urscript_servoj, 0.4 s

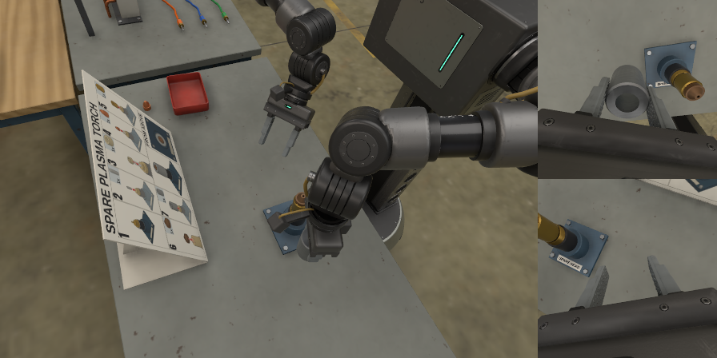R joints 94 13 -97 117 -72 -35 -18, 529 -8 976, 53 29 -80, 48 -88 0, 58. L joints 117 22 -128 79 -67 29 117, 611 266 1027, -1 0 -100, -48 -88 0, 51. Torso joints 738. Camera 849 409 1629, -33 -43 -84, -86 50 8
servoj([1.6444, 0.2223, -1.6954, 2.0372, -1.2521, -0.6071, -0.3161]) # right
rq_move(121) # right
servoj([2.0341, 0.3825, -2.2390, 1.3870, -1.1761, 0.5109, 2.0341]) # left
rq_move(138) # left
set_torso([0.738])

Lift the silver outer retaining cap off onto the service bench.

servoj([1.6800, 0.1866, -1.7244, 2.0026, -1.2015, -0.5754, -0.3408]) # right
servoj([1.8364, 0.4286, -2.2069, 1.2450, -1.1453, 0.3904, 1.6964]) # left
rq_move(161) # left
